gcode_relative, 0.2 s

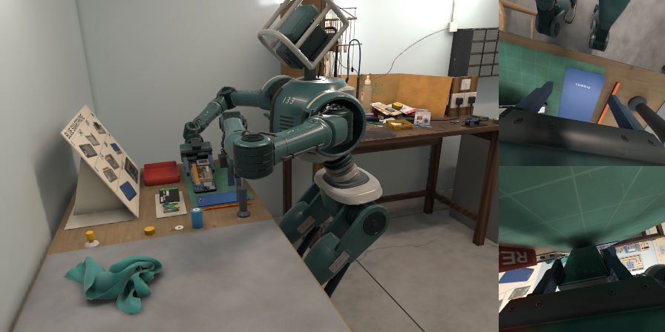R 391 -89 36, -1 89 -45, -100 -2 0, 74. L 304 86 28, 0 -1 -100, -3 100 -1, 104. Base. Camera 499 1144 480, -21 -92 -33, -97 24 -4

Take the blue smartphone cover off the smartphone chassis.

T1 G91 G1 X0.0 Y0.0 Z0.0 A0.0 B0.0 C0.0 S63.8
T2 G91 G1 X4.7 Y-5.4 Z13.0 A-2.0 B2.3 C5.6 S103.7
